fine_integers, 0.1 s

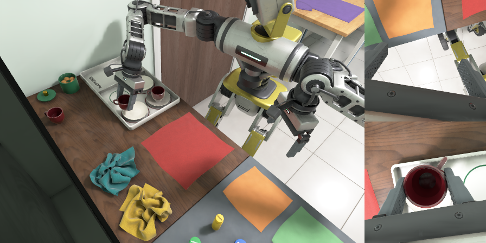R 423 -317 85, 36 -4 -93, -9 -100 0, 57. L 303 218 222, 0 0 -100, -63 -78 0, 110. Base. Camera 813 236 750, -53 -38 -76, -63 78 5
42344,-31718,8476,30675,-1443,5684,5711,30315,21780,22222,-29602,10471,34,11000,0,0,0

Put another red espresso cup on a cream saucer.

40016,-30906,7176,30776,-776,5704,5317,30287,21786,22214,-29597,10471,28,11000,-18,1,0
